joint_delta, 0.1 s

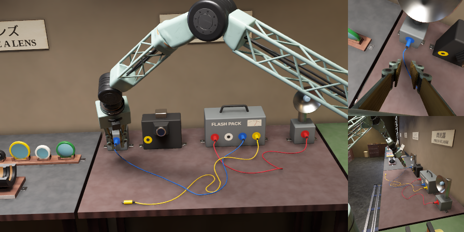R joints 26 58 72 -39 39 -102, 924 -576 103, 7 -47 -88, -97 -25 5, 26. Torso joints 162. Camera 642 1063 962, 2 -91 -42, -100 -1 -4

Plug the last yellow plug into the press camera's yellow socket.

R493467572483448440500
